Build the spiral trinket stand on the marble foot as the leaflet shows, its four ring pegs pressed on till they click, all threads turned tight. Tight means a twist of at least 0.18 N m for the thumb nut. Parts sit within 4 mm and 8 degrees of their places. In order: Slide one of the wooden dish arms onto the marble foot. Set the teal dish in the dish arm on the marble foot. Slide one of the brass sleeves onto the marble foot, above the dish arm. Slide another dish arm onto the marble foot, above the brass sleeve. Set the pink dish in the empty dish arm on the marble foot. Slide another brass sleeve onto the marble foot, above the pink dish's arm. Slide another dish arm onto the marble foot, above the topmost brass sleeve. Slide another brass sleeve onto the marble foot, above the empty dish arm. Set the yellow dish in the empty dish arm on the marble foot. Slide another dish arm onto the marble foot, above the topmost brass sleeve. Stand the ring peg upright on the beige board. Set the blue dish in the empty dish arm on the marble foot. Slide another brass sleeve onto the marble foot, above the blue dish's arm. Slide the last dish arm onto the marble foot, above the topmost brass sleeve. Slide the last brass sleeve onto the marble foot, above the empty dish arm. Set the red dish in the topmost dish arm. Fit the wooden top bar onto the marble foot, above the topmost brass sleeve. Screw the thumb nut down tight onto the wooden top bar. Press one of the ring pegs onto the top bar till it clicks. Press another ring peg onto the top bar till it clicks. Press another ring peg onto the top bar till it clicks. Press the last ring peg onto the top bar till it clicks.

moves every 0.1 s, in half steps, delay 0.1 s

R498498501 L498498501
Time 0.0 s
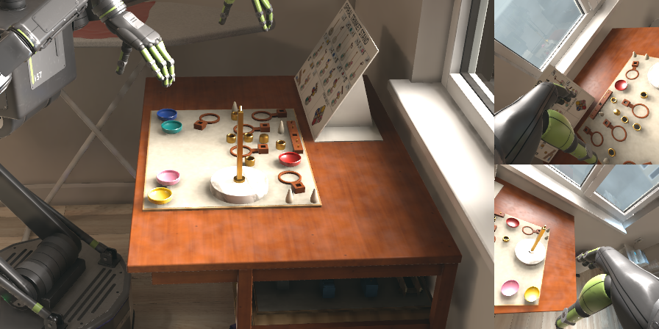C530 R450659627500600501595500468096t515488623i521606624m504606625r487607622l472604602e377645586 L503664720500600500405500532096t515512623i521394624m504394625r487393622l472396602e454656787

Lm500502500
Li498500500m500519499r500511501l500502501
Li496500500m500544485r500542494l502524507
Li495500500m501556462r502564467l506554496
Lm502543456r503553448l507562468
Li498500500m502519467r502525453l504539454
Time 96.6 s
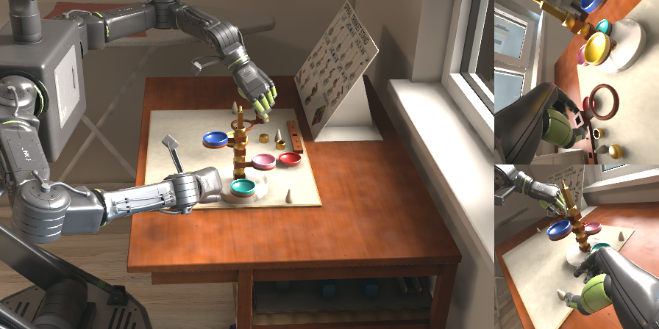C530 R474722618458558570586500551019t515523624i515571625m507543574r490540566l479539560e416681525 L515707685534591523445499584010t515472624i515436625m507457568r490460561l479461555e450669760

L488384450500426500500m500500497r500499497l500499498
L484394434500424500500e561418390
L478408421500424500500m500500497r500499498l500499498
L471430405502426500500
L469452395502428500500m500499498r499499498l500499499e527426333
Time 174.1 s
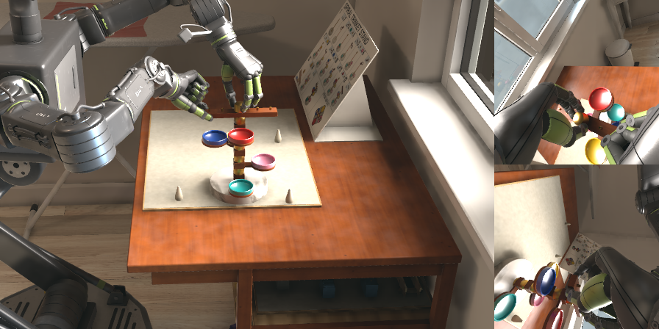C530 R482689641573568511486499599009t517531624i517563625m507545562r489543556l478542551e434654538 L502685643500600500414499552016t516469624i525437625m505438625r490457556l478458551e462642730

hold
hold
hold
L500498502500520500500
L500498502500540500500t504471488i497515494m500513494
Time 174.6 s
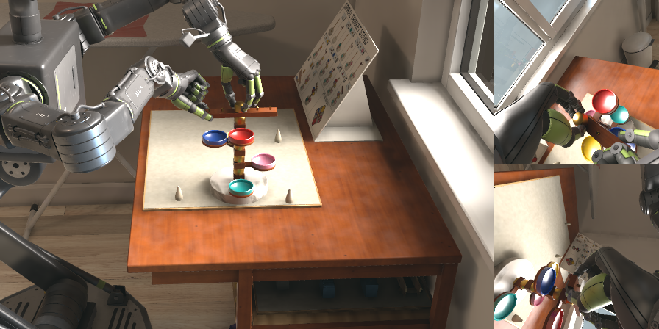C530 R482689640573567511486499599009t517531624i517564625m507545562r489543556l478542551e434653538 L502685643500600501411500545016t513469624i525438625m505438625r490457556l478458551e462641729

L500498502498550500500e501524524
L498498500498552500500
L498498500500550500500
L498498500500548500500
L498498498500538500500
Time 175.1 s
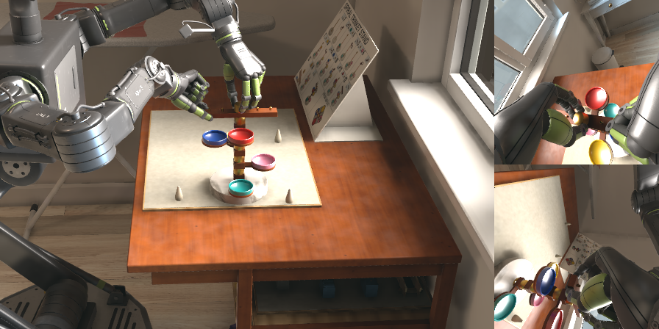C530 R482689640573568511486499599009t517531624i517564625m507545562r489543556l478542551e434654538 L502685643500600501439500580016t518469624i525437625m505438624r490457556l478458551e463648733

L496498498500526500500t498471488i496517494m501512495
L496498498500518500500
L496498500500518500500
L496498500500518500500
L496498500500520500500t496471487i498518493m499511495
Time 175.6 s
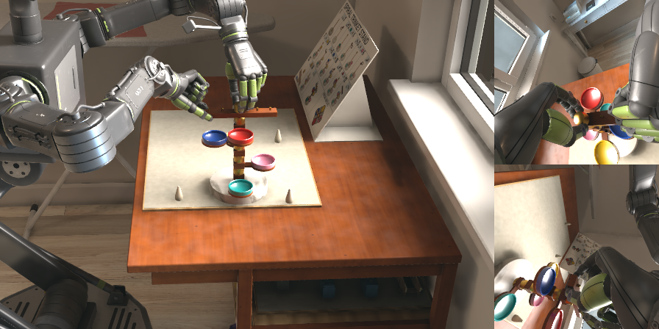C530 R482689640573568511486499599009t517531624i517564625m507545562r489543556l478542551e434653538 L502685643501600501456500590016t517469624i523436626m507439625r490457556l478458551e464652733

L496498498500530500500e506510492
L494498500500542500500
L496498500500550500500
L496498500500550502500
L494496500500538502500
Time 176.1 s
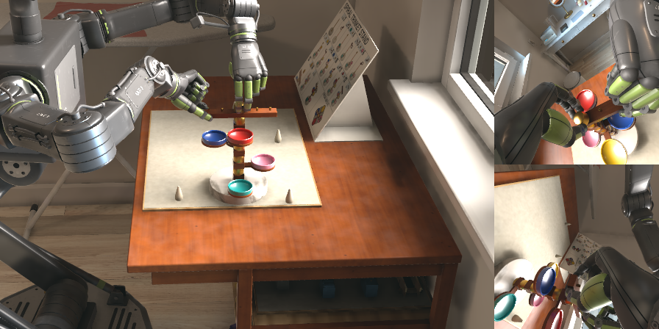C530 R482689640573568511486499599009t517531624i517564625m507545562r489543556l478542551e434653538 L502685643500600500490500600015t516468624i523436625m506440624r490457556l478458551e466656729

L494496500502526500500
L494496500502518500500t497472488i498519493m500509496
L494496502502518500500
L494496502502518500500
L494496502502516500500
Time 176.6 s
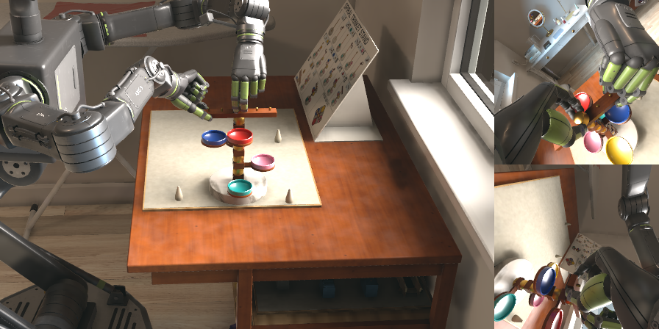C530 R482689640573568511486499599008t518531624i517564625m507545562r489543556l478542551e434653538 L502685643500600500509500600015t515468624i524436625m505440624r490457556l478458551e467658726

L494496502502512500500
hold
Rt502519494i502477491
Lt497472488m501509497
Rt502518494i503479492 Lt497479492i498514495m500507498
Rt502515496i503481494 Lt499493498i499505499m500502499
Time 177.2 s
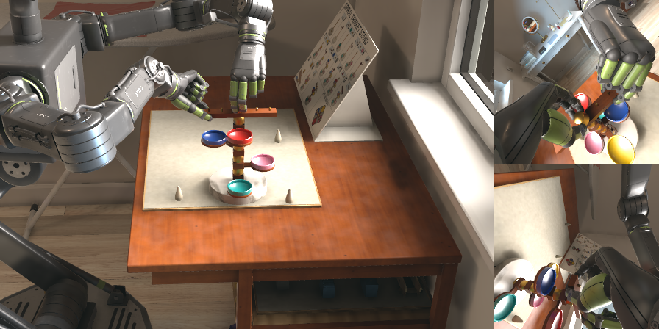C530 R482689640573568511486499599009t517531624i515564625m507545562r489543556l478542551e434653538 L502685643501600500513500599015t515468624i524436625m506440624r490457556l478458551e468659725

Rt502511497i502487496 L494492502t500501500i500499500m499499500
R502496500t500504499i500495499 L494482502t500503500i500497500m500497500
R500492500t500499500i500501500 L494470504t500504500i500495500m500495500e496480498
R488470498t500497500i500503500 L494460514500494500500t500510500i500491500m501490500r500502504l501502502
R474450495500502500500t500495500i500504500 L501460530500486500500t500508500i500495500r500501504l500501503
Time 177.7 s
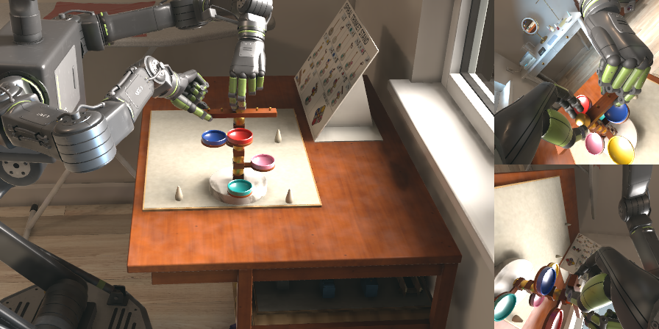C530 R482688640573568511486499599011t517530624i515566626m507545562r489543556l478542551e434652538 L502681643501600500514500599024t515472624i524431626m505436624r490457556l478458551e467655725

R466462489500504506500t499493500i500506499m500499505r500500503l501498503 L516480560500470500500r500502507l501502505
R467490481498508514500t499497500i500502500m500498507r500499504l500499503 L533510587500456500500t500501500l500501503
R479530467497514528500m499499508r500498507l500499504 L545534603500450500500r500500504l501502503e469514585
R493564454497520538500t499501500i500498500m499499507r500499504l500499502 L549546607500450500500r500500502l501501503e465514581
R508586442499524544500r500500504l501498504 L547554605500452500500r500500502
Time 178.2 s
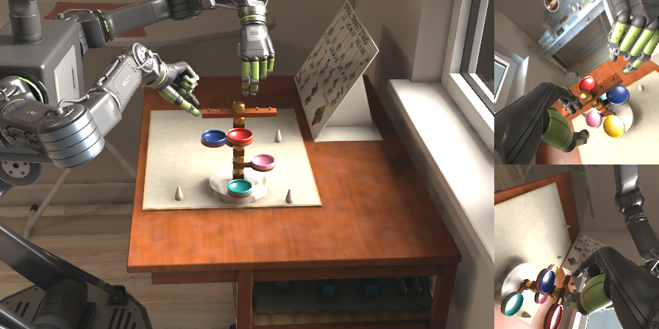C530 R475687634563578504494499600017t516525624i515570625m506543570r490541561l478541555e429652534 L509682663500600500479500598036t515479624i524427626m506428625r490459564l479461557e460657743

R518594439501526548500m500500502r500500502 L545562599500456500500t500506500i500494500m500494500l500500502
R515600454504530552500m500501502r500500502l501499503e502534492 L541572593502464500500t500518500i500482500m500482500r500501502
R501602476506532554500r500500502e516530505 L539582587502470500500t500529500i499472500m500471500
R474590511510530554500r500500502l501500502e529528517 L537588581500476500500t500528498i499473498m500472500
R455576537511526548500 L534592579500478500500t500518498
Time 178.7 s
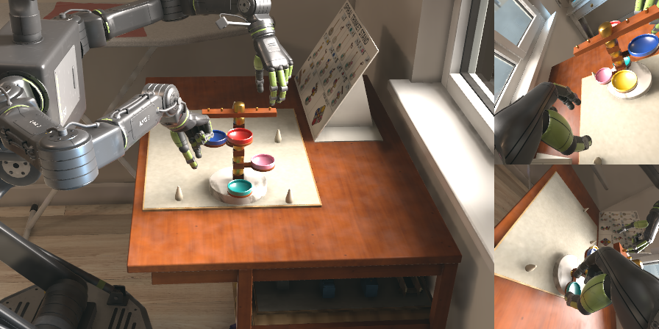C530 R475714623520598496521499598016t516525624i515569625m506544574r490541565l479539558e430661533 L521702688500600501447499585080t515500625i524405626m506406626r490460566l479461559e452666757

R459558537509518532500r500499501 L532592575500480498500l500500501
R473544523504510516500 L530590569500482498500
R486522510 L521576547500488498500
R496506502 L511558524502494500500
L502530508
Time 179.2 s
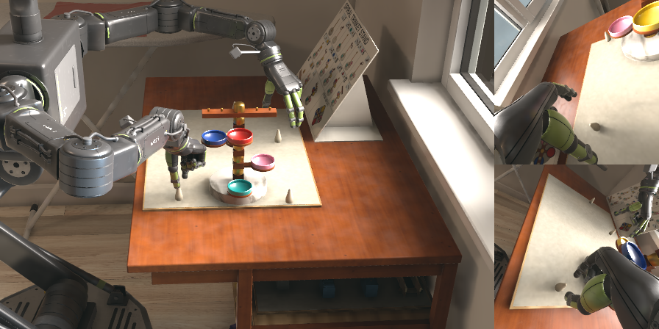C530 R467727630499600500533500595016t516525624i515569625m506544574r490540566l479539560e435666536 L529726705500600501435499576096t515512623i523394624m506394625r490460566l479461560e449676761

hold
hold
hold
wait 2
L498496496
hold
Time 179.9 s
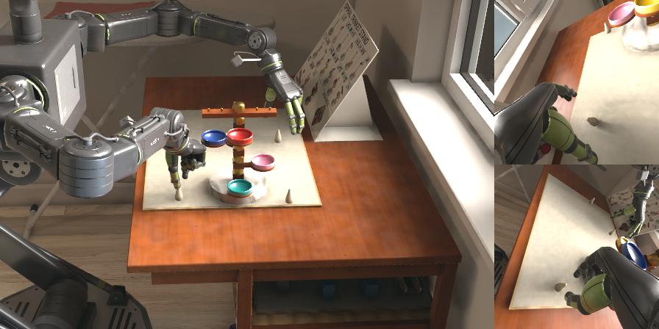C530 R467727629500600500533500595016t516525624i515569625m506544574r490540566l479539560e435666536 L529727705500600501435499576096t515512623i523394624m506394625r490460566l479461560e449676760

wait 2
Lm500501500
Li498500500m499515500
Li495500500m499547485
Li493500500m499556465
Li494500500m501544453
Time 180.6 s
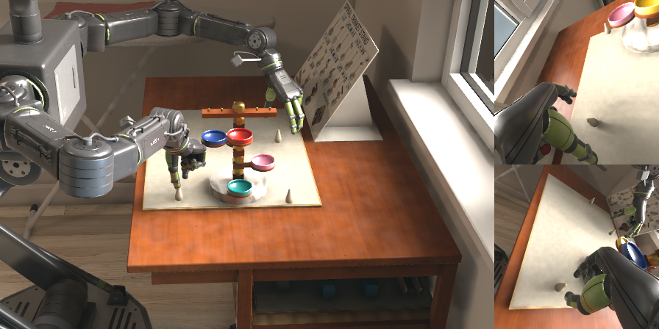C530 R467726629500600500533500595016t516525624i515569625m506544574r490540566l479539560e435666536 L529727705500600501435499576088t515512623i520394624m505425619r490460566l479461560e449676760

Li498501500m501519464
Li498501500
Li499500500m500501494
hold
hold
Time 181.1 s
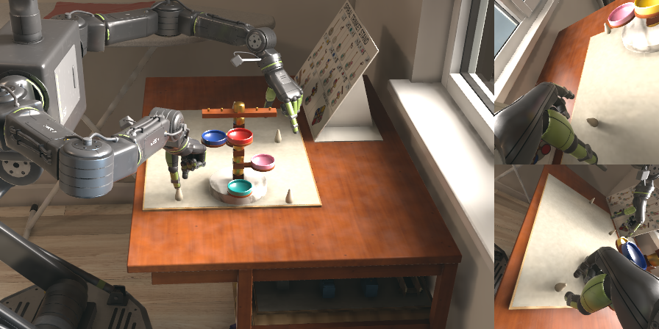C530 R467726629500600500533500595016t516525624i515569625m506544574r490540566l479539560e435666536 L529727705500600501435499576073t515512623i515394624m506456575r490460566l479461560e449676760

hold
R494516502500502500500 L498500500t500488502i500512502
R490532502
R490538502 Lt500488501i500513501
R494534502t499504500i500496500 Lt500490500i500511500
R496524500 Lt500491500i500511500
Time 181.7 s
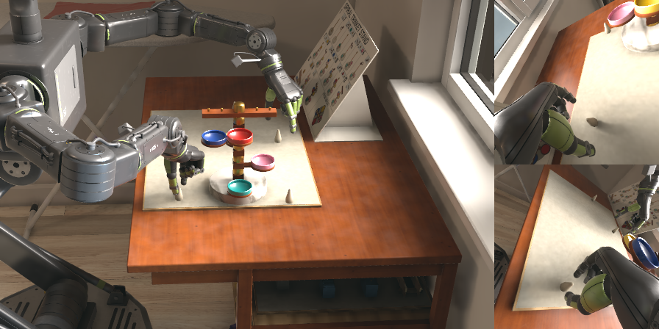C530 R466733630499600500533500594016t516525624i515569625m506544574r490540566l479539560e435669537 L529728705500600501435499576053t515500625i515408626m506456575r490460566l479461560e449676760

Ri500496500 Lt500490500i500511500
Rt500503500i500496500 L498498498t500490500i500511500
Rt500503500i500496500 Lt500491500i500511500
Rt500503500i500495500 Lt500492500i500511500
Rt500503500i500495500 Lt500491500i500506500
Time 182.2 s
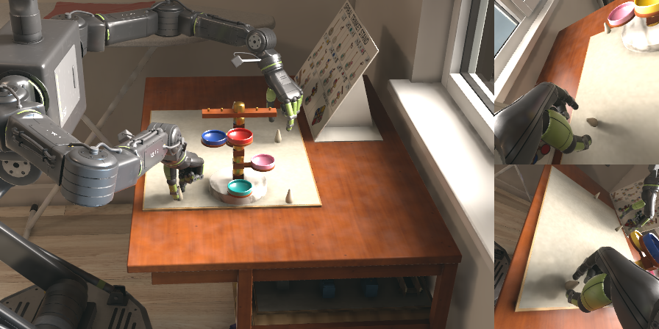C530 R466735630500600500533500594007t515531624i515562625m506544574r490540566l479539560e435670537 L529728705500600501435499576028t515484625i515427626m506456575r490460566l479461560e449676760

Rt500503500i500495500 Lt500491500i500504500
R500494500t500503500i501495500 Lt500498499i500506499m500500499r500500499l500500499
R500468498t501500500i500498500 Lt500496500i500502500
R504434494t501504499i501495498m500500499r500500499l500501499e492460494 Lt500496499i500504499
R510404486t501509497i501491496m500500497r500500497l500500498 Lt500497500i500498500l501500500
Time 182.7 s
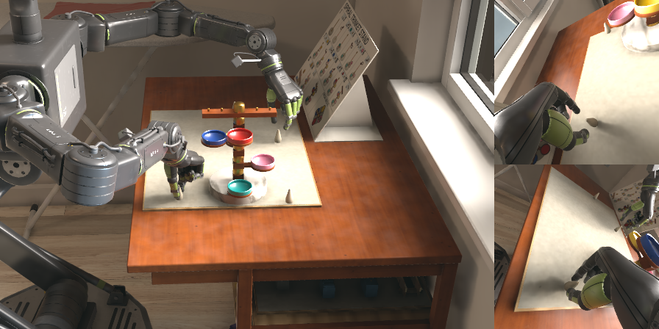C530 R466731630500600500533500594004t515532624i516559626m506544574r490540566l479539560e435666536 L529728705500600501435499576018t515477625i515432625m506456574r490460566l478461559e449676760

R515384480t501512496i502490496l501500497 Lm500500501r500500501
R517374481m500500497r500500497l501500497 L498498500
R518374491t500511497m500500497r500500497
R517380519i501490497m500500497r500500497l500500497e515446526 Li499500500
R519388545m500500497r500500497e531440545
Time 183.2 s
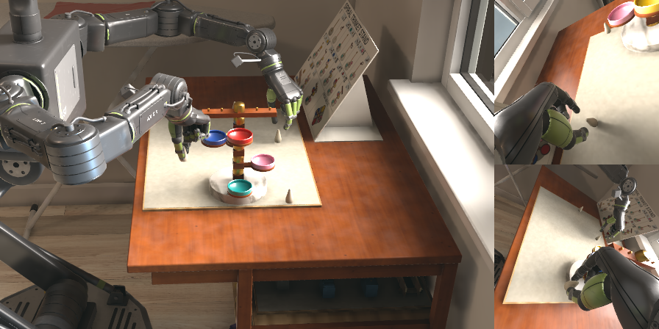C530 R471700627500600501533499594002t515534624i516558625m506544570r490540562l479539556e432653536 L529728705500600501435499576016t515475624i516431625m506456575r491460566l479461559e449676760

R530398553e540446555 Le500494500
R539410547t501510497m500500497r500501497l500501498e538458555
R545446537e536474551
R543480529e531492541
R526498515m500500497r500501498l500501499e519500523
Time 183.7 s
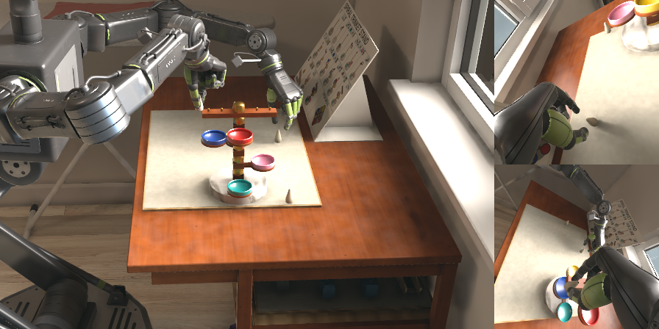C530 R481679639499600500533500594002t515534624i516558625m506544566r490541558l479540553e442644550 L529728705500600501435499576016t515475624i515431625m506456575r491460566l479461559e449676760

Re506502508
hold
Rm500501498r500501499l500501499
R498498498
hold
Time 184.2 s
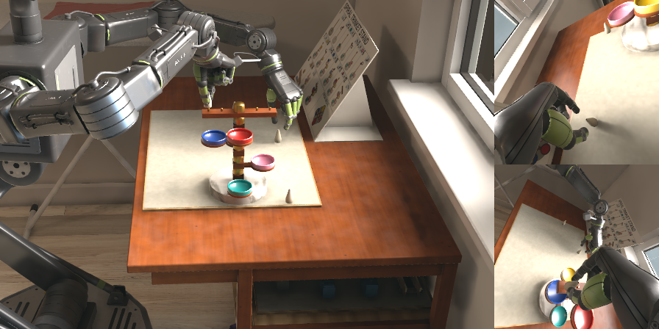C530 R483679640500600500533500594003t515534624i516558625m506545563r490542556l478541551e442644551 L529728705500600501435499576016t515475624i515431625m506456575r491460566l479461559e449676760

R500500500502500502500t502517494i503484493m500499501r500501500
R500504500506500504500t503523491i504477490
R500508500t503524490i504477489
R500510498t503524490m500500499
R498512498i502477489
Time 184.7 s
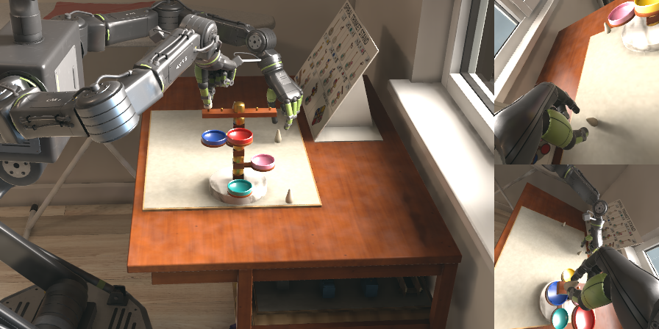C530 R483680641498600503533498594001t515535623i519557625m506544564r490543556l478542551e443646550 L529728705500600501435499576016t515475624i515431625m506456575r491460566l479461559e449676760

R496514498t504523491
R496518498
R498522498
R498524498t507523491r499501499
R498524498
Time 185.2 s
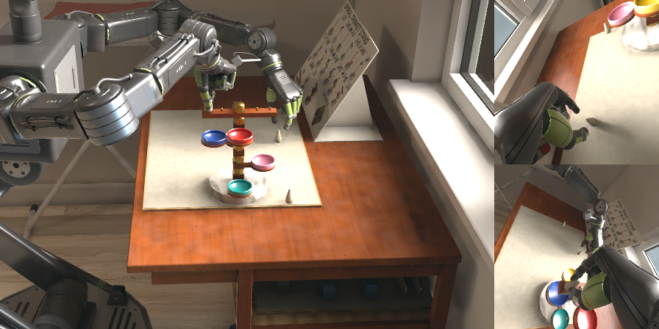C530 R483683641498600504533497594001t513535623i518557625m506545563r490543556l478542551e443647550 L528728705500600501435499576016t515475624i515431625m506456575r491460566l479461559e449676760

R498524498
R498524498t504523491i502476489
hold
R498524498498498502500
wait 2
R498510496t502512496i500488495 L496514496
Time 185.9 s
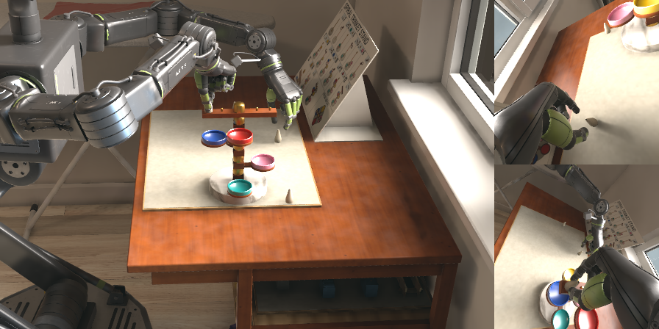C530 R483683641499600504533496594001t513535623i518557625m506545563r489543556l478542551e443648550 L528728705500600501435499576016t515475624i515431625m506456575r491460566l479461559e449676760

R500494496t500499500i500499500e498490502 L494530492
R502468496t500498500i500502500 L494538494498500500500
R508442492t500496500i501504500 L496532496t500495500i500505500
R527444477t501492500i500510500m500499503r500499502l500499501 L496518498
R553468462500498498500t501492501i498509500m500499506r500498505l501497503 L496506498t500495500i500505500
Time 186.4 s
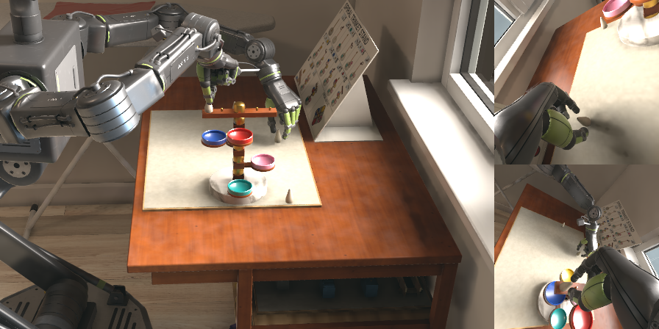C530 R487674639498600503533498595007t513531623i518562625m506544563r490543556l478542551e443644551 L528736704500600500435500576012t515472624i515434625m506456575r491460566l479461559e449679760

R578500448500496496500r500499504l500499504e512516508 Lt500496500i501505500
R594530443498496494500t501498501i498503500m500500506r500498507l501499503e518526511 Lt500496500i501505500
R594556447496494492500t501499500m500500506l500501504e524538515 Lt500496500i501505500
R589572457496492490500i499501500m500500502l501499504e527544519 Lt500496500i500505500
R577586470496490488500m500500502r500500502l501499504 Lt500499500i500501500
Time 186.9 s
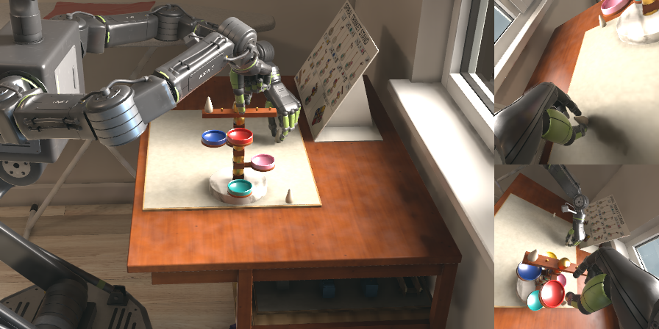C530 R508681627502600502528497596016t515525624i516569625m506543572r490540564l478540556e448652555 L528736704500600500435500576005t515467625i516440626m506456575r491460566l479461559e449679760

R567598482496488486500m500500502r500500502 L498492498t500495498i500505498m500500499r500499499
R560606496496486484500 L496466490t500490497i501509497m500500497r500500497l500500498
R554610506495484482500e523556531 L495436476t501488496i502511496
R545610519495482480500 L490414446m500500497r500500497l501500497e518458485
R535606527495482478500 L485406418i502511496m500500497r500500497
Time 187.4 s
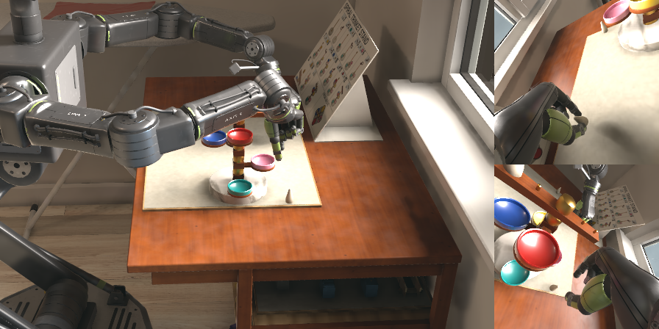C530 R526709625515599500516498599016t515525624i515569625m506543574r490540566l479539559e455667563 L527728701500600500434500576002t515466624i516441625m506456572r491460564l479461558e450674760

R521586523498488484500 L483404402m500500497l501499497
R510562512500494490500 L483406400m500500497r499500497
R502530504 L481404403
R498508500 L481404403t501489497m500500497r500500497l500500498
L483406402e532444435
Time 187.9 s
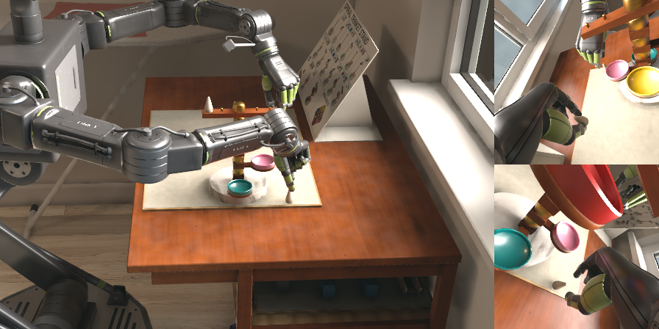C530 R531727629525597500508498600016t515525624i515569625m506543574r490540566l479539559e457676566 L523703676500600500434500576002t515466624i516441625m506456568r490460560l479460554e459662748

L485406404
L483408404m500500497r500499498l500499499
L483418406
L485446418
L488478436m500499498r499499499l500499499
